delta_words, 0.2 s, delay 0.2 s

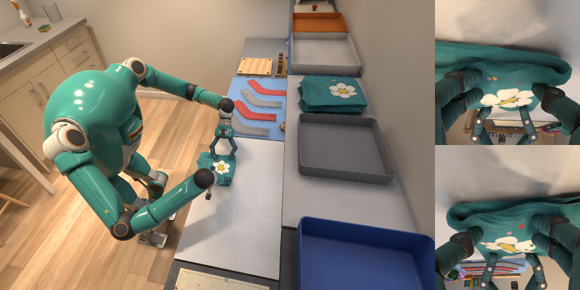R -61 847 635, 14 79 60, -98 0 22, 51, tips 0 -35 145, 12 33 147, -12 34 146. L -37 845 755, -13 79 -61, 98 0 -21, 52, tips 0 35 145, 12 -34 147, -12 -34 146. Base. Camera 877, -5 71 70, 100 7 0

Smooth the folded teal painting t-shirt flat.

R left 15 down 1 away 4 open 2t500500500i500503500m500500500 L left 12 away 3 open 1t500500500i500500500m500500500 B500500500
